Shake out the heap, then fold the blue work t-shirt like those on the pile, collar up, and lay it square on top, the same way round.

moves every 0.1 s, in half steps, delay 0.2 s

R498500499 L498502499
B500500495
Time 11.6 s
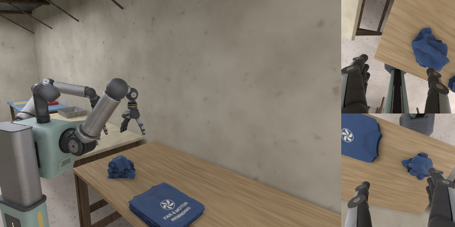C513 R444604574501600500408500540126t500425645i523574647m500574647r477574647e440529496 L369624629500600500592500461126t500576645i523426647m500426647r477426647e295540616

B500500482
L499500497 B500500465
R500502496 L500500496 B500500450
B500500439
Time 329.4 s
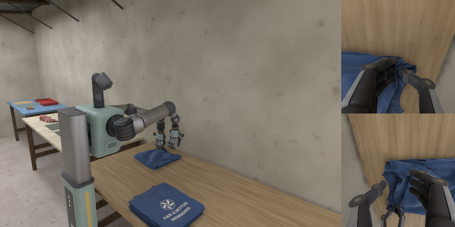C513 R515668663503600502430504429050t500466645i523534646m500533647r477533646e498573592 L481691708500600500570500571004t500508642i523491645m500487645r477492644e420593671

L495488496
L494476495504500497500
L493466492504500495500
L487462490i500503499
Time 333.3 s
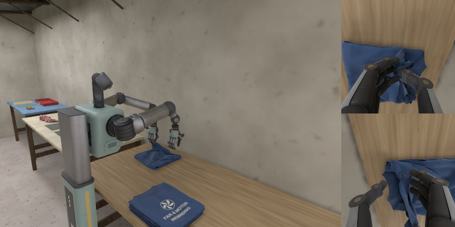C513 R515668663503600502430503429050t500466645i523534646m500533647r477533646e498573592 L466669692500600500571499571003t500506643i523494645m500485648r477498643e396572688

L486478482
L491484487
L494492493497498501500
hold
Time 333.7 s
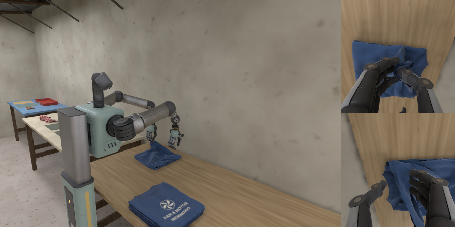C513 R515668663503600502430503429050t500466645i523534646m500533647r477533646e498573592 L463664689500600501571499571003t500506643i523494645m500485648r477498643e393569689

L498502499500500500500
hold
hold
L499500497
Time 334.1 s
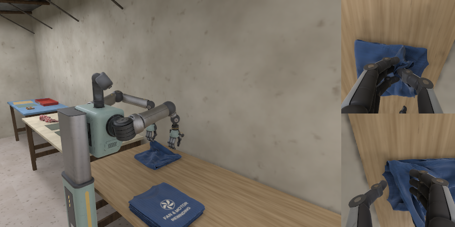C513 R515668663503600502430503429050t500466645i523534646m500533647r477533646e498573592 L463663688500600500570500571003t500506643i523494645m500485648r477498643e393569689

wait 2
R499502497 L497506496
R499506497 L495514496
R498512499 L492522494
R498516499499500502500 L491530496
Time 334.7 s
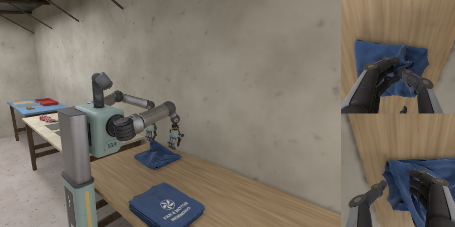C513 R515668663503600502430503429050t500466645i523534646m500533647r477533646e498573592 L463665688500600500570500571003t500506643i523494645m500485648r477498643e393570689

R498518499 L493534497
R498518499499500502500 L494534499
R498518499 L499534502
R497518501499500502500 L501532507501500498500
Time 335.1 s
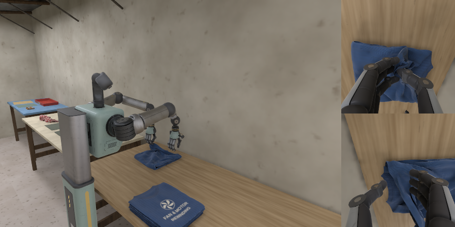C513 R515672663502600501430502429050t500466645i523534646m500533647r477533646e497576593 L461671688500600500570500571003t500506643i523494645m500485648r477498643e393574690

R497518501 L506530511
R498518499 L512526517
R501518498500500500500 L516524518
R501516498497500501500 L516522518502502501500
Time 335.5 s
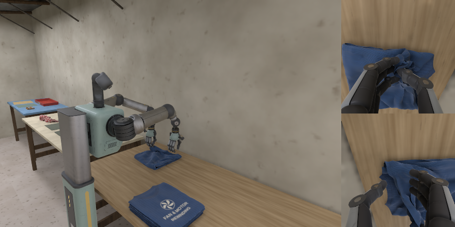C513 R515675663501600501430501429050t500466645i523534646m500533647r477533646e496579594 L463678690500600500570500571003t500506643i523494645m500485648r477498643e395578690

R498514499 L517520519
R497514501500500500500 L520520518
R498514499 L519518520
R499514497 L521518521
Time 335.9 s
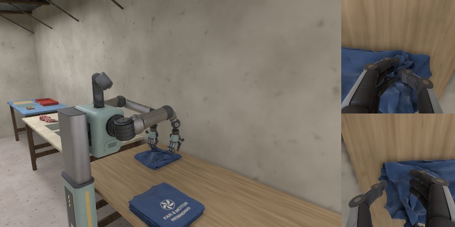C513 R515678664500600500430500429050t500466645i523534646m500533647r477533646e495581596 L467682695500600500571500570003t500506643i523494645m500485648r477498643e399581688

R501514498 L521516521
R500512500 L521514521
R498510499 L518510517
R498508499 L514506513
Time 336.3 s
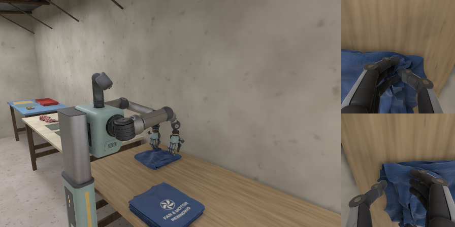C513 R515681664500600500430500429050t500466645i523534646m500533647r477533646e494583596 L471686699500600500571500571003t500506643i523494645m500485648r477498643e405584684

R499504497 L506504505
L502502501
hold
L498500499
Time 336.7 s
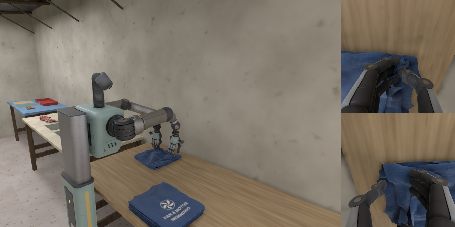C513 R515682664500600500430500429050t500466645i523534646m500533647r477533646e494584596 L474686701500600500571500571003t500506643i523494645m500485648r477498643e408585682

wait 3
R495502496 L495500496 B502500500
R491502491 L492502489 B505500500
R487500485 L487502485e489490510 B508500500
R486500482 L483502483 B511500500
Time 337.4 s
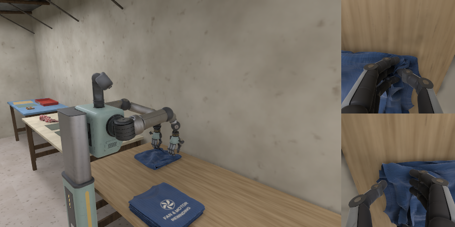C513 R515682664500600500430500429050t500466645i523534646m500533647r477533646e496583596 L473686701500600500571500571003t500506643i523494645m500485648r477498643e407585684

R484500482 L482500483 B512500500
R482500483 L483500483 B512500500
R483500485 L484500486 B510500500
R490500489 L490500489 B507500500
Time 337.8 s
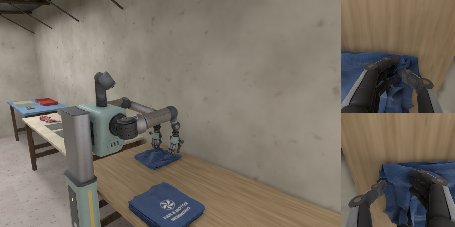C513 R515682664500600500430500429050t500466645i523534646m500533647r477533646e503581596 L473686701500600501571500571003t500506643i523494645m500485648r477498643e407583690

hold
L497500496
hold
hold
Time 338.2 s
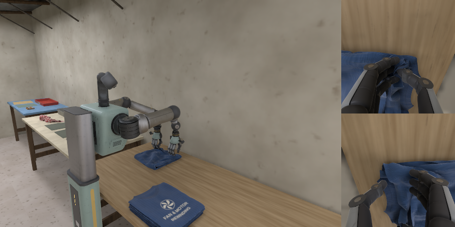C513 R516682664500600500430500429050t500466645i523534646m500533647r477533646e506581596 L474686702500600500571500571003t500506643i523494645m500485648r477498643e407583692

R499502497
hold
hold
hold
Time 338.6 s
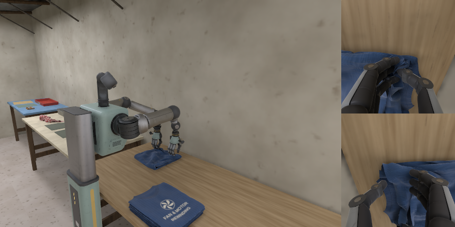C513 R515682664500600500430500429050t500466645i523534646m500533647r477533646e506581596 L474686701500600500571500571003t500506643i523494645m500485648r477498643e407583692

hold
L500502500
L502502501
R501504498499500502500 L503502504
L505502504499500502500
R500504500497500501500 L506502505
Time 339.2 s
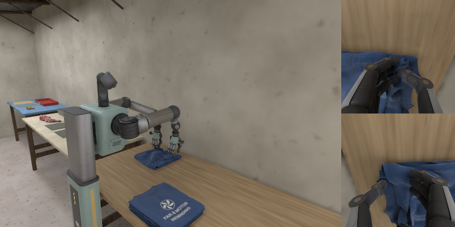C513 R516682664500600500430499429050t500466645i523534646m500533647r477533646e505581596 L474687702500600500571500570003t500506643i523494645m500485648r477498643e408583691

R500504500496500503500t500501500i500499500m500498500r500499500 L507502503497500501500
R500504500t500503500 L505502504t500495497i500500499m500509497r500496501
R501504498498500504500t500507499i500496500m500496500r500496500 L503500504497498501500t500507501i500492501m500500499r500488503
R501504498t500501500i500499500m500499500r500499500 L504500502498500504500t500515502i500487501m500495499r500483503
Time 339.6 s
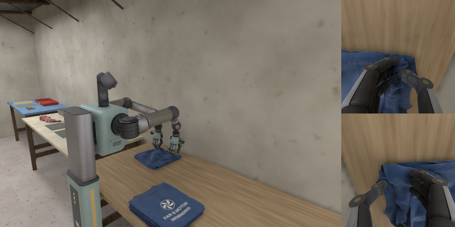C513 R516683664498600498430497429048t500466645i523533646m500532647r477533646e504582598 L475687703499600499571502571003t500506643i523494645m500485648r477497643e410584690

R503504499497500501500t500499500i500499500 L504500500498500504500t500516502i500487501m500493499r500486502
R503506499497500501500m500501500 L504500500496500503500r500491501
R501506498497500501500 L502498501496500503500t500502500i500499500m500501500r500499500
R501506498496500503500 L501498498496500503500t500502500i500498500m500499500r500498500
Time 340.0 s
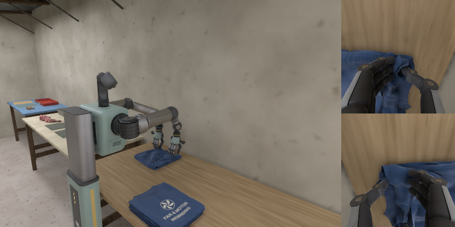C513 R516684664496600496430495429045t500468645i523531646m500531647r477531646e502583600 L477687704497600496570505571023t500521645i523481646m500480646r477481646e414585687

R503504499 L501498498498500504500t500504500i500495500m500496500r500495500
R502504501498500504500 L500498500498500504500t500508500i500492500m500491500r500491500
R504504500496500503500 L501498498496500503500t500511500i500490500m500489500r500489500
R502504501 L500498500
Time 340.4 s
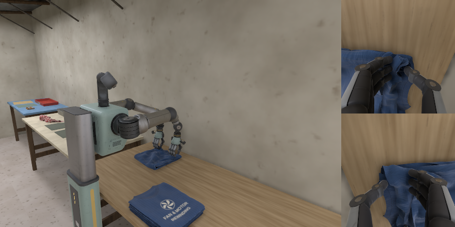C513 R517685664494600494430492429046t500467645i523531646m500531647r477531646e500585602 L477686704494600494570508571030t500525645i523476646m500477647r477477646e416585685

R498504499499500502500 L498500499499500502500
R499502497 L498500499
hold
hold
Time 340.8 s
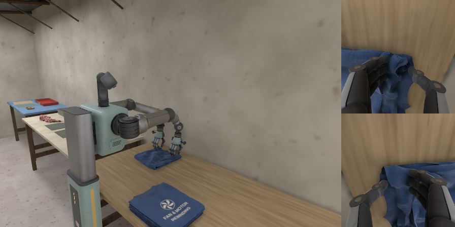C513 R517685665493599493430490429046t500467645i523531646m500531647r477531646e498587604 L477686704493599493570510571046t500533645i523469646m500469647r477469646e418586684

hold
hold
R499504497 L499502497
R499508497 L499506497
R497510496 L496508498
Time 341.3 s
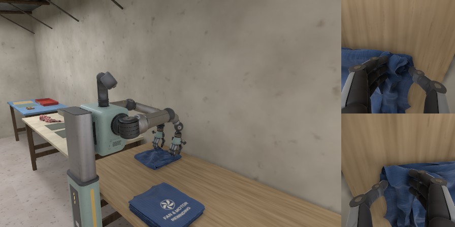C513 R517686665493599493430490429046t500467645i523531646m500531647r477531646e497587604 L477686704493599493570510571047t500533645i523469646m500469647r477469646e418586684

R497510496 L496510498
R495510496 L498510499
R497512496 L499512497
R497512496 L499512497
